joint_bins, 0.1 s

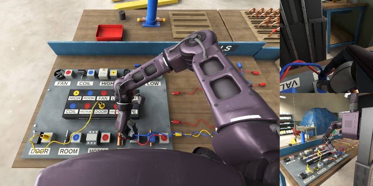R joints 82 4 -124 100 -46 62 125, 203 24 81, -41 -50 -76, -76 65 -2, 4, tips 12 28 105, 13 51 106, 6 38 53, -9 36 47, -18 35 43. Torso joints 724. Base. Head 0 62. Camera 115 -1 606, 47 0 -88, 0 -100 0

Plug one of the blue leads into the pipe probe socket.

125 129 131 127 124 131 131 0 128 128 128 128 128 128 128 128 128 128 128 128 128 128 128 128 128 128 128 128 128
